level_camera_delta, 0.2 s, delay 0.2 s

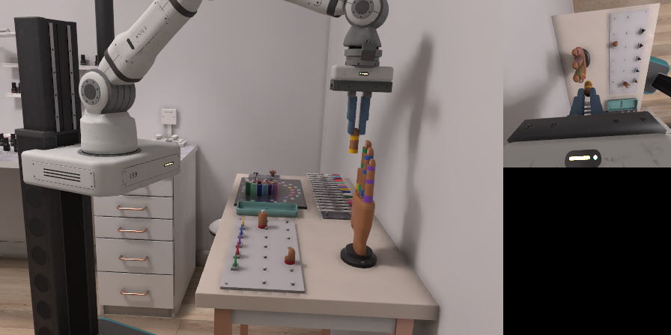R 212 105 844, 0 100 1, -100 0 5, 10. Base. Camera 361, 1 22 98, 100 -3 0

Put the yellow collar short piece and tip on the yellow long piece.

R512507499500500499490 B500500500
